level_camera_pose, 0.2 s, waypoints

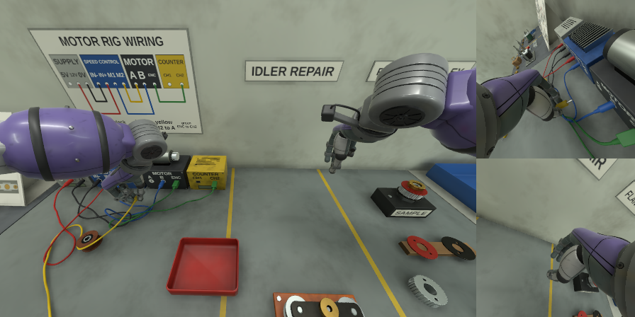R 239 252 322, 0 100 0, 33 0 94, 26, tips 15 26 124, 23 67 125, 6 67 125, -10 40 66. L -301 370 312, 0 100 -1, 100 0 4, 6, tips 14 -34 124, 24 -56 126, 7 -55 125, -10 -43 56. Base. Camera 445, 0 59 80, 100 0 0
R560563330500600500533500594026t500500500i500500500m500500500r500500500 L425592328500600499600500504006t500500500i500500500m500500500r500500500 B500500500

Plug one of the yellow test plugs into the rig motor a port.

Rm500501500 L423597334500600501600500507000t502487496i499508497m500504498
